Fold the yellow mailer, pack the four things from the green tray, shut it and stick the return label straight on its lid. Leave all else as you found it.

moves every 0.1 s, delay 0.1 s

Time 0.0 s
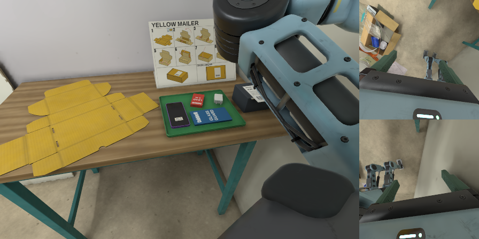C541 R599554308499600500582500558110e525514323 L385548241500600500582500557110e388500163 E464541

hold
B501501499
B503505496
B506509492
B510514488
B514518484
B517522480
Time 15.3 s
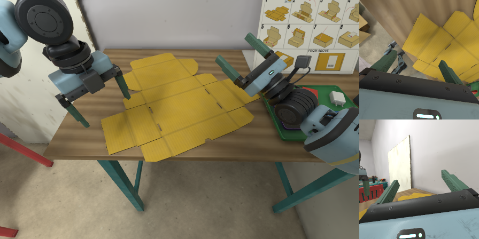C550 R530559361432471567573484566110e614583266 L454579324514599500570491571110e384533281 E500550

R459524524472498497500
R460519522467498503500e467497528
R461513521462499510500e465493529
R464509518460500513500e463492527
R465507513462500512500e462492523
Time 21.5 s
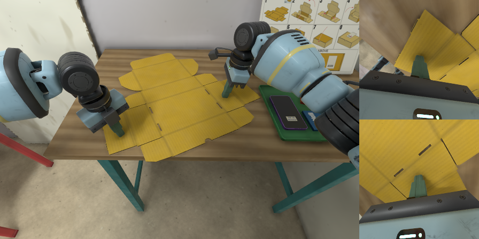C550 R541606366487599501500499600000e581560294 L455606325514599501570489571000e384546281 E500550

R497508458 L484506487
R497508457 L484507486
R497508458498500499500 L485507487
R498507459 L487507488
R498507459 L487507488
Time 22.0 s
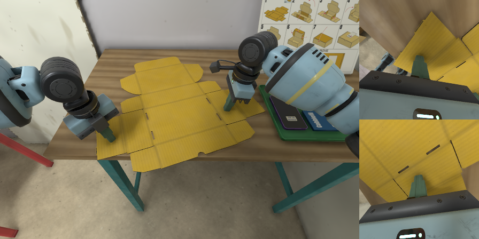C550 R540606348487599502500498600000e595565288 L449606320515599501570488570000e378546276 E500550

R497507459 L488507488
R497507459 L489507488
R497507458e518507486 L490507488
R497507457 L491507488
R497507456 L492507487
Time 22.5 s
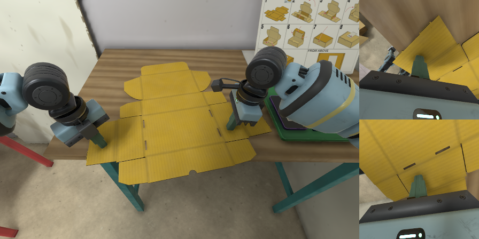C550 R538606326487599502500498600000e607569280 L444606314515599502570488570000e372546270 E500550

R497507458 L493506488e494498493
R498507462 L494507489
R499507475498500500500
R499507489 L499507497
R500507497
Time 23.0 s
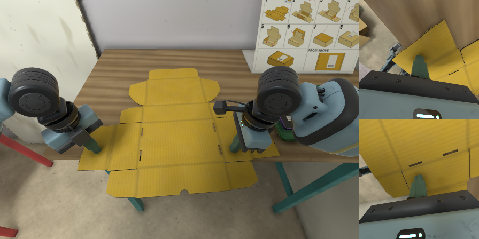C550 R537606310486599502500498600000e611571276 L442606311515599502570488570000e371544268 E500550

hold
hold
hold
R499507496 L500507500
R498507491 L498507503
R496507485 L497507506
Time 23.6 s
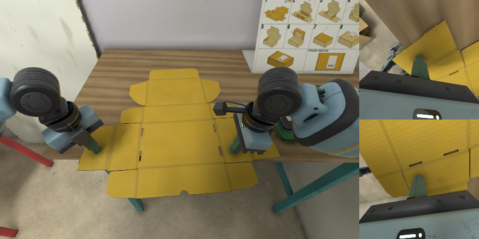C550 R537606309487599502501498600000e612571276 L442606311514599501570490570000e371544268 E500550

R495507483 L496507509
R495507485 L496507509
L497507505
R498507497 L499507501
R499507499 L499507499
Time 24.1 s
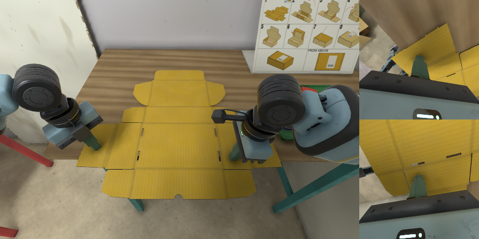C550 R536606304487599502501498600000e612572275 L441606313514599500570490571000e371545269 E500550

hold
hold
R499501499 L499497500498498496500
R497494501499500500519 L499489499496496491500
R488490506 L500486499496494488500
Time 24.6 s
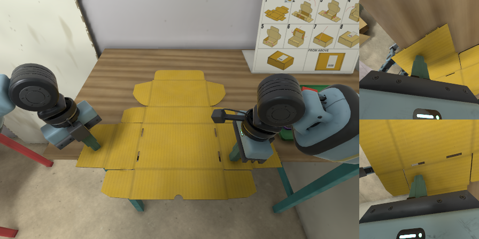C550 R535605304487599500500500600000e611572275 L441604313520598499567487573000e370544266 E500550

R477488513500500499539e479489520 L501489498496494488500
R464491521e464487528 L501493498496495489500
R456494528500500498518 L500495497496495489500
R452499529 L501496494496495489500
R452500529500500498500 L501495492496494488500
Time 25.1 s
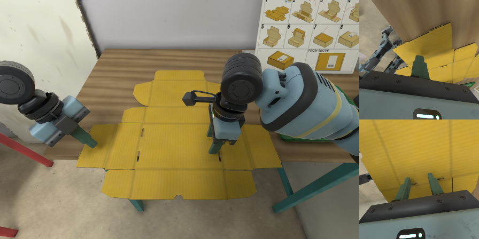C550 R516602316489599500500500600044e591568289 L441600311541591495556480580000e365546259 E500550

R454502527 L502495491495493486500
R458504525501501499500 L502495490494493485500
R472507516 L502495488494493484500
R488510508501500500500 L503495487495492483500
R498513503 L503495486495492483500
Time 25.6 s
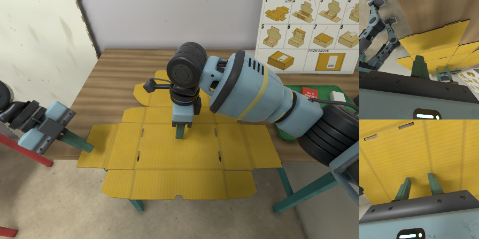C550 R499604326492600500501500600044e572566294 L442597305565576494538475589000e360548248 E500550

R500515500500500500500 L502495486494492483500
R500512500 L502495486494492483500
R500510500 L502496486495492483500
L502498486495493483500
L502499486495493483500
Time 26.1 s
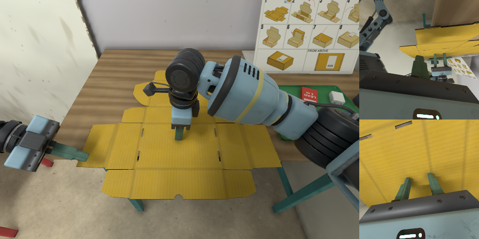C550 R499607327492600501501499600044e572567294 L443595299584554498518475595000e356549239 E500550

L503500485495492483500
L502502486495492484500
L501502491496495489500
L501502496498497495500
L501502498499499497500
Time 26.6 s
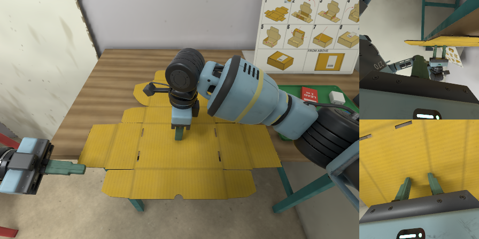C550 R499607327492600501501499600044e571567294 L444595292595531506500480598000e354548229 E500550

L500502498499499498500
L501501498499499498500
L501501498499499497500
L501502498499499497500e500504496
Re502503499 L500502498499499497500e500507494
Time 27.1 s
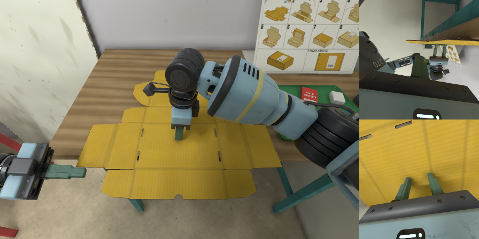C550 R499606327492600501501499600044e571567294 L445595290596526508497482598000e354548228 E500550

L500501498499499497500e500506494
L501501498499499497500e500508493
L502503498499499497500e500510493
L501502498499499497500e501510494
L499501499499498498500e501509492
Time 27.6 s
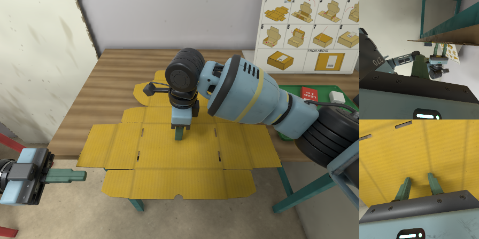C550 R499607327492600501501499600044e572566294 L445596288597521509495483598000e354553225 E500550

L499504496499497497500e500509487
L501510490499496494500e502516483
L503520487499496493500e506530478
L505534487500497496500e512544475
L511538490501498499500e516548477
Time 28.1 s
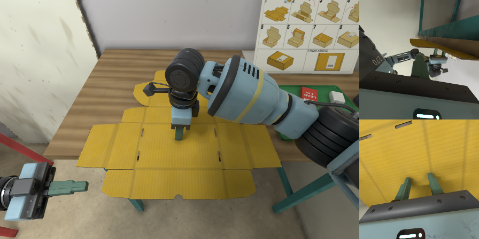C550 R499607327492600501501499600044e572566295 L447605283598513514488485598000e357566215 E500550

L518527494e516540486
L529514498e516534495
L542505500e515530505
L548499502e514525514
L544497501e511519517
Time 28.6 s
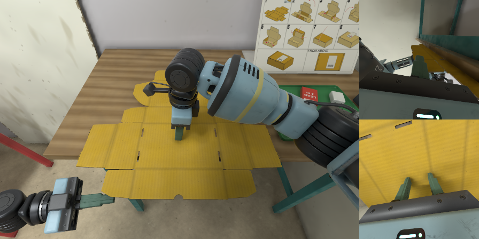C550 R499606327492600501501499600044e572566295 L462612281598513515487484598000e364583212 E500550

L532494500e506510515
L515490500e500500509
L503484501500500501500e494491506
L499479503
L499476507500500501500
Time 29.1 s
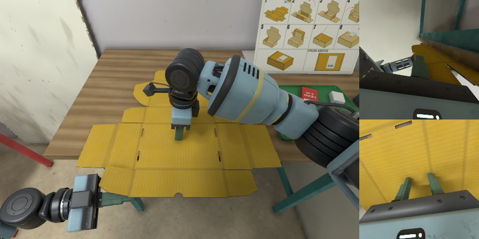C550 R499606327492600500501500600044e572566294 L473606281598514515487484598000e365585219 E500550

L500476512500500502500
L500477517500500502500
L500480522499500502500
L500484525499500503500
L500486526500500504500
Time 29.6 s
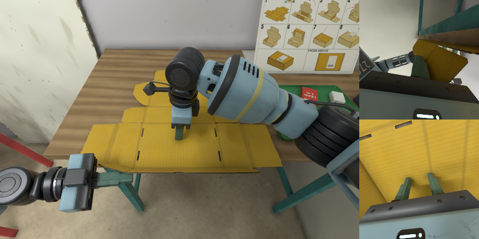C550 R499606327492600500501501600044e571566295 L473595290597519515488485598000e364580229 E500550

L500489527500500505500
L500496527499500505500
L500504527499499506500
L501511524499499507500
L500517522500499507500
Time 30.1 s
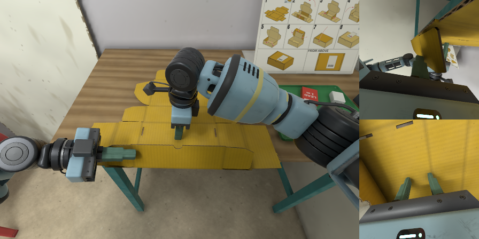C550 R499606327492600501501499600044e572566295 L473594303594530514490485598000e367580241 E500550

R500501502500500500500 L500500500500500500500
hold
hold
hold
hold
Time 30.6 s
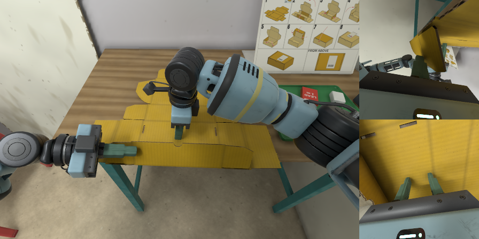C550 R499606327492600501501499600044e571566294 L473593303594530514490485598000e367580241 E500550

R500503500
R500505500 L500503500
L499504503
R500506500 L499506507499501500500
L498508512499502501500
L497510515500503502500
L497512514500502503500
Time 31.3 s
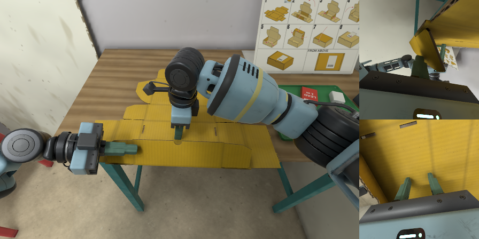C550 R498606328492600501501499600044e571566295 L473595306595530511493486599000e369582244 E500550

L498513512499500504500
L499514510499499505500
L498515510500499506500
R500506499 L498516510499498506500
L498516509499498505500
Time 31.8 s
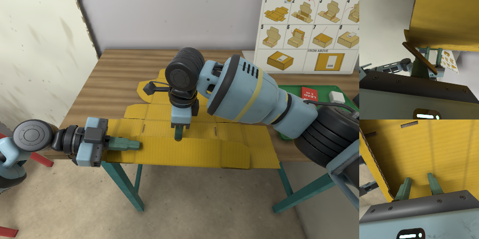C550 R499607328492600501502499600044e571566295 L473597310593535509496485599000e371583248 E500550

L498515508
hold
L498514507
hold
hold
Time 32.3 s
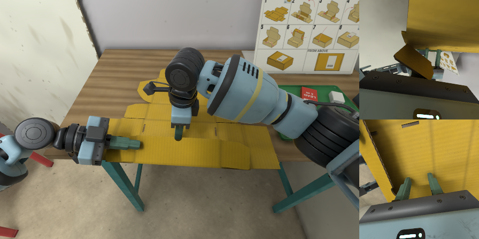C550 R498607328492600501501499600044e571566295 L473598311593537509496485599000e371583248 E500550

hold
hold
hold
L498507505499499501500
L497500503499499500500
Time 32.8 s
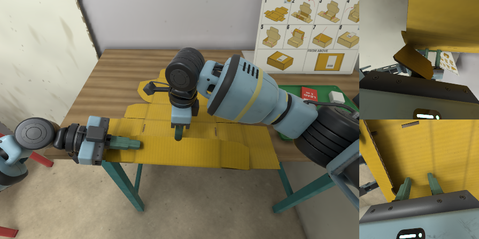C550 R498607328492600501501499600044e571566295 L473598311592537509496485599000e371583248 E500550

L496492501500500499500
L495485498500500498500
L495479495500500496500
L495475493500500495500
L493477494501500495500
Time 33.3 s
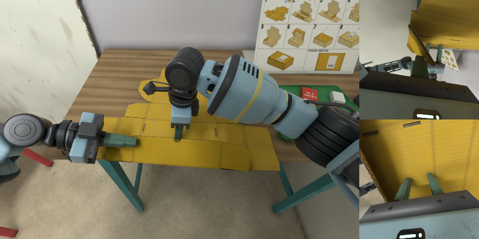C550 R498606328492600501502499600044e571566294 L471590308594533508496486599000e368580246 E500550

L490482497501500495500
L483491508502499495500
L475498521502498496500
L470501531502498497500
L467502536503498497500
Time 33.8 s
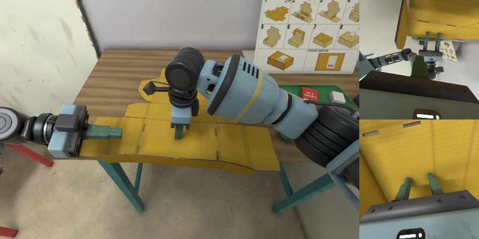C550 R498606328492600501502499600044e571566294 L462584313596525511493483598000e367579243 E500550

L469502535503499497500
L473502530502499498500e506501512
L485501518
hold
L500501501
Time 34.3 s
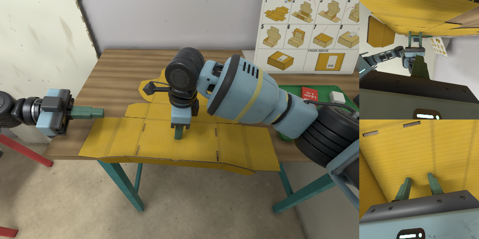C550 R498607328492600501502499600044e571566294 L449584327597521513491480598000e370581248 E500550

hold
R500505499 L500501501
R500501499 L501502507
R502496497500500500529 L502504514
R511490489 L502504517
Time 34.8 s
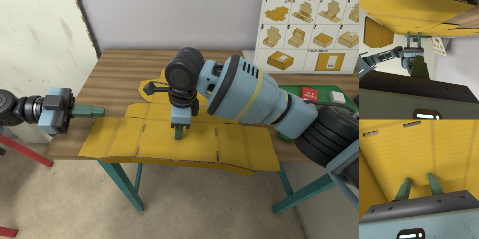C550 R499606327492600501502499600048e572566294 L449585330597521514491480598000e372582250 E500550

R521487479500500501534 L502504517500500501500
R528492473e536497494 L502504518
R529498473e538493493 L503505520
R523503480499500500500e529497493 L503506523501500501500
R515507488 L502506524
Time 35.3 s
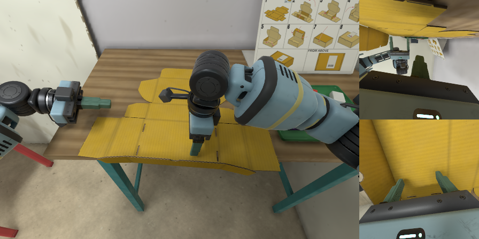C550 R511603315491600501502499600082e588565291 L450587340597522513491480597000e378583259 E500550

R507512494 L502506525
R502515498 L502506525500500501500
R500514500 L503507524
R500511500501500500500 L502507523500499501500
R500510501507500500500 L502507524500499501500
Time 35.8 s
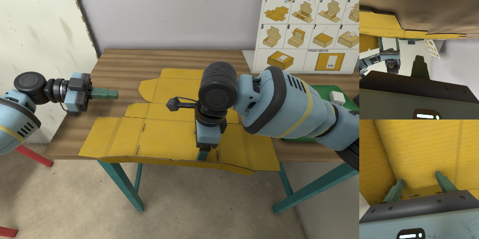C550 R513606314491600501502499600082e590567290 L452590354596523514491479597000e388582270 E500550

R500508501513500500500 L503506523500500501500
R500508501516500500500 L503506521
R500508502516500500500 L502506520
R500508502516500500500 L502505518
R500508503516500500500 L502504515500500501500
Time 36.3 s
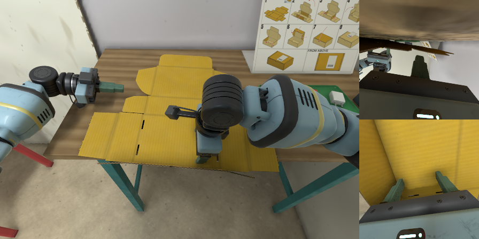C550 R513605313491597522501478597082e592567289 L453593364596523513492479597000e396580279 E500550

R500508503515500500500 L503504512
R500508503515500500500 L506504509
R500509504510500500500 L520504507
R500510505505500500500 L534504505
L542504502
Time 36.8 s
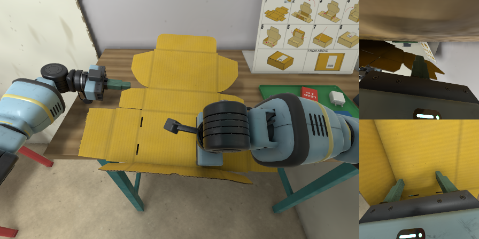C550 R513603313492590542501458591082e594567289 L461595368596524513492479597000e405578284 E500550

L540503501e510506501
R500512505500500500500 L526501501e505502501
R500512505496500500500 L510500501e501500500
R500514505492500501500 L502498501
R500514505489500501500 L502496501
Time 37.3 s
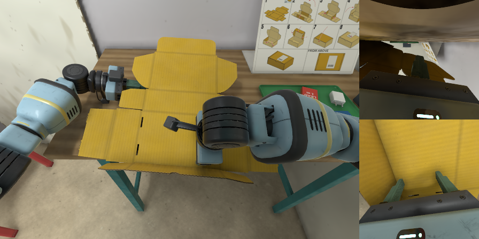C550 R513604313492594534501466594082e594567289 L473594368596524513492479597000e408580285 E500550

R500515505487500501500 L500496501
R500515504487500500500 L499497501
R500515503487500500500e497502500 L502498501
R500515502486500500500 L505498501
R500515501488500501500 L508498500499501500500
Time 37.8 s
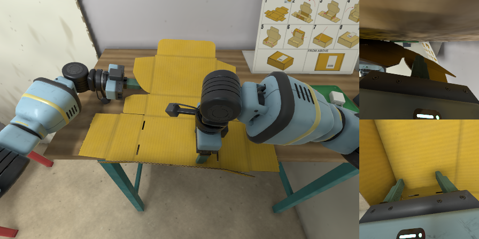C550 R513606314492599509502491600082e591566290 L474593367596524514492479597000e407580285 E500550

R500514500490499501500 L510497497498502500500
L509489488496503499500
R499512499 L507482479495504499500
L503480472495504499500
L502483469495504499500
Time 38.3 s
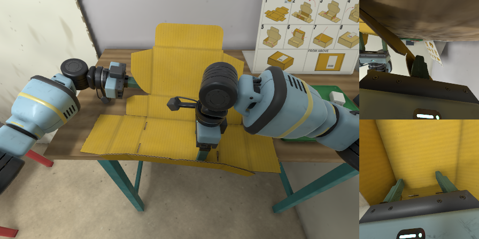C550 R513607314491600501503499600082e590567290 L476587360597524507496485599000e403580282 E500550

R499512499499498500500 L500486468495504500500
L499489469495504500500
L499491470496504500500
L498494474496503500500
L499498492498501500500
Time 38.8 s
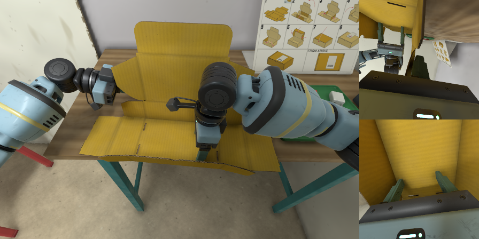C550 R513607314491600501502500600082e590567290 L476581344597525500502493600000e393582275 E500550

L501503513501499499500
L503509531504498500500
L504513541505496500500
L504516543505496500500
L503520540505496501500
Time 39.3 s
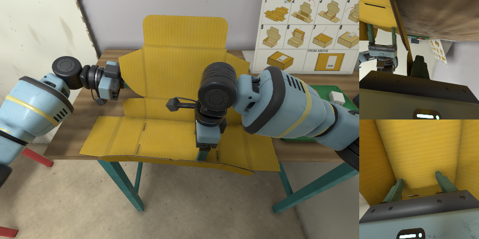C550 R513607314491600501502500600082e590567290 L477585358597524505498487599000e403580282 E500550

L502523533504496501500
L502525527504496501500
L502525522504496501500
L501523517504497501500
L500515509
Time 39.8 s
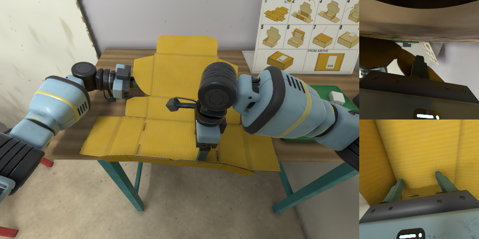C550 R513607314491600501502499600082e590567290 L478597371596524513492479598000e416578289 E500550

L500507504501499500500
hold
hold
R500505500
R501498500499500500504
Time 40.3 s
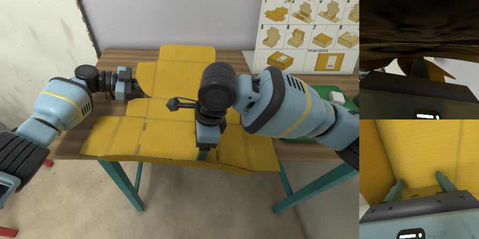C550 R513607314491600501502500600082e590567290 L478599372596525514492479597000e417578289 E500550

R509492499499500501500
R519488499500501502504
R533488499501502503500
R544491499500502504500
R549496498500503505500
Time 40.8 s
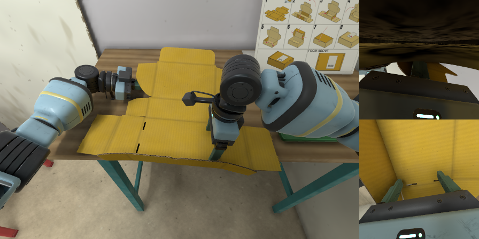C550 R526602313487599501504500600090e603565284 L478599372596524514492479597000e417578288 E500550

R550499497500503504500
R550501497500503504500e545493466
R548503498500503504503
R539506498500502503500
R527508499500501502500
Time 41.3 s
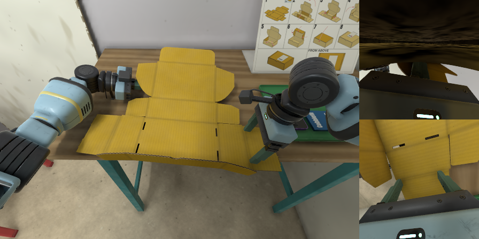C550 R551602311480598502509500600093e625562266 L478599372596525514492479597000e417578288 E500550

R513512500
R504514500
R500514500
R500512500
R501513502499498500500
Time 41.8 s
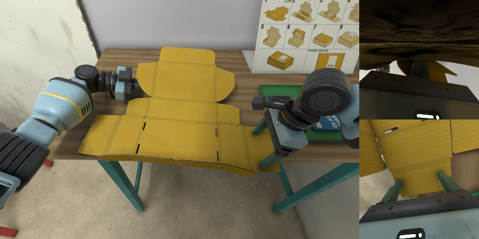C550 R555606312479598503510499600093e627564263 L478598372596524514492479597000e417578289 E500550

R501513505499496500500
R502513507499494499500
R502513508499493499500
R501513505499494500500
R499513501 L501500501
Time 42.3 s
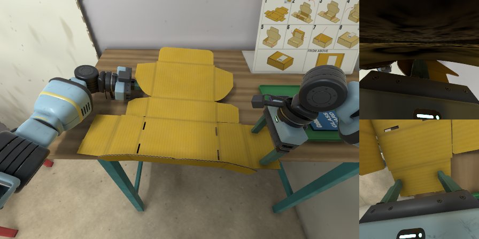C550 R556606314479598501504500600093e627564265 L478599372596524514492479597000e417578289 E500550

L497493493499498500500e478506490
L492485484498497500500
L491480477497497499500
L494477474497499498500
R499513499499498500500 L498477471497501498500
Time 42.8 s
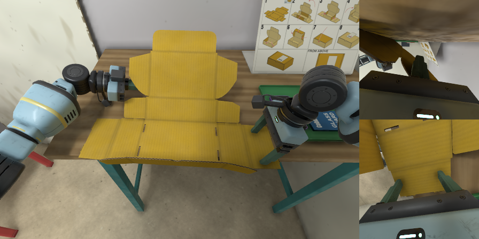C550 R556606314479598501503500600093e627564264 L475590363596524516488482598000e401582280 E500550

L500479470496503498500
L500484469495505497500
L500488467495505497500
L500493466495504498500
L500496465495505498500
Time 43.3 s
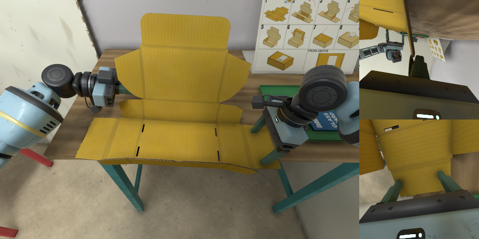C550 R556606313479598501502499600093e627564264 L474582345597522508494491599000e390584271 E500550

L499499467495505499500e482500484
L498502470496504500500
L498509474496503501500
L498519478497502502500
L498526483498502504500
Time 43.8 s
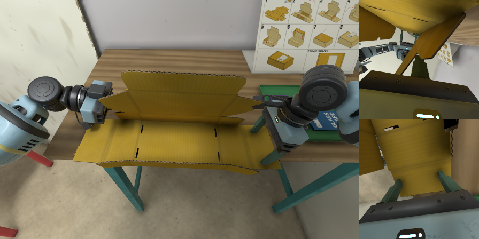C550 R556606313479598500500499600093e626563264 L473585329597523501499498600000e382585262 E500550

L498527489499501505500
L499526495500501507500
L499525498500500508500
L499526502500499509500
R500513500 L499527503499499509500
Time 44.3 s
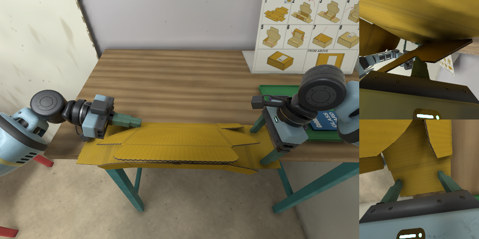C550 R556606314479598501500499600093e626564265 L473593325595530500501498600000e380585261 E500550

L499525504499500508500
L499520507501500506500
L498514510502500505500
L498507515503500504500
L498501520506500503500
